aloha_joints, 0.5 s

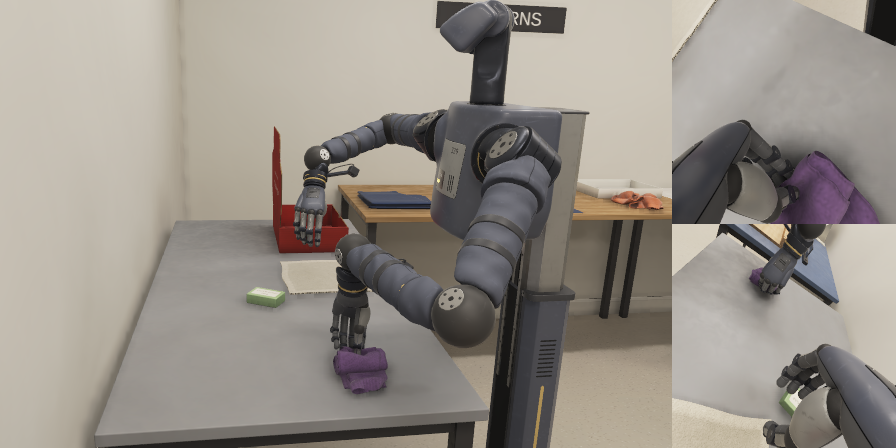R joints 51 87 -67 124 108 -50 -50, 367 -281 152, 0 0 -100, 26 97 0, 40, tips 15 19 124, 21 74 125, 4 75 126, -13 75 121, -28 76 110. L joints 39 40 -70 121 57 -83 -31, 333 118 23, 9 39 -92, 21 89 40, 3, tips 14 -33 124, 21 -51 126, 4 -51 126, -13 -47 122, -28 -49 109. Torso joints 732. Base. Camera 581 1211 586, -17 -95 -25, -99 17 3
[0.678, 0.700, -1.224, 2.108, 0.990, -1.450, -0.542, 0.03, 0.014, -0.033, 0.124, 0.021, -0.051, 0.126, 0.004, -0.051, 0.126, -0.013, -0.047, 0.122, -0.028, -0.049, 0.109, 0.893, 1.520, -1.174, 2.163, 1.879, -0.880, -0.877, 0.42, 0.015, 0.019, 0.124, 0.021, 0.074, 0.125, 0.004, 0.075, 0.126, -0.013, 0.075, 0.121, -0.028, 0.076, 0.110, 0.732, 0.000, 0.000, 0.000]

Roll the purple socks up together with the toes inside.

[0.568, 0.916, -1.048, 2.104, 1.381, -1.133, -0.859, 0.00, 0.020, -0.075, 0.102, 0.018, -0.025, 0.113, 0.005, -0.036, 0.118, -0.013, -0.047, 0.122, -0.028, -0.050, 0.109, 0.894, 1.519, -1.173, 2.164, 1.878, -0.880, -0.876, 0.42, 0.015, 0.019, 0.124, 0.021, 0.074, 0.125, 0.004, 0.075, 0.125, -0.013, 0.075, 0.121, -0.028, 0.076, 0.109, 0.733, 0.000, 0.000, 0.000]
